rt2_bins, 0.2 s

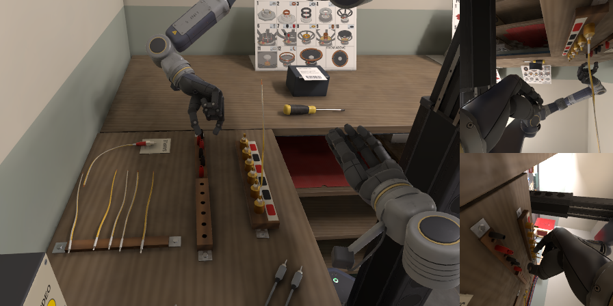R 397 -176 77, 7 79 -61, -100 9 0, 15, tips 15 24 125, 15 65 125, 6 43 74, -10 40 66, -21 39 60. L 207 79 196, 34 -82 46, 48 57 66, 0, tips 15 -41 123, 22 -51 126, 4 -50 125, -12 -51 122, -27 -53 109. Base. Camera 466 542 493, -14 -82 -56, -99 15 3

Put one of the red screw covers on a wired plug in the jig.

0 134 107 122 129 128 136 228 128 129 129 127 131 129 128 128 128 128 128 128 128 128 128 128 128 128 128 128 128 255 128 128 128 128 128 128 128 128 128 128 128 128 128 128 128 128 128 128
